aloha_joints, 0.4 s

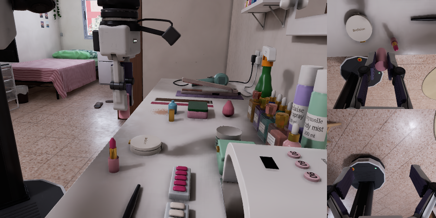R joints 127 0 67 0 -60 0, 680 -248 239, 0 0 -100, 0 -100 0, 96. L joints 119 2 71 -2 -48 40, 669 265 134, 0 1 -100, 65 -76 -1, 20. Torso joints 633. Camera 1054 68 253, -76 58 -31, 60 80 2
[2.081, 0.030, 1.246, -0.031, -0.834, 0.705, 0.21, 2.220, 0.000, 1.165, -0.001, -1.052, 0.001, 1.00, 0.633]

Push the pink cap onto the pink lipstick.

[2.009, -0.033, 1.148, 0.021, -0.859, 0.855, 0.00, 2.221, 0.000, 1.166, 0.000, -1.052, 0.000, 1.00, 0.633]
